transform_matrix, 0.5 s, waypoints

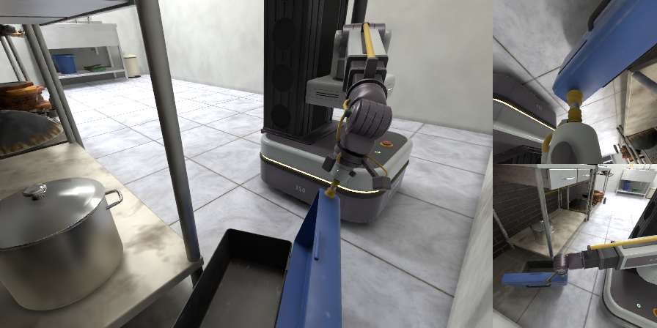R 249 -528 327, -23 -11 -97, -14 -98 14, 0. Camera 451 -1000 669, -63 62 -47, 71 70 -3
matrix: 0.963 -0.144 -0.226 0.249 -0.171 -0.979 -0.108 -0.528 -0.206 0.143 -0.968 0.327; gripper: 0.000

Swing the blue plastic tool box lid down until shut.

matrix: 0.964 -0.144 -0.225 0.247 -0.171 -0.979 -0.109 -0.529 -0.205 0.144 -0.968 0.318
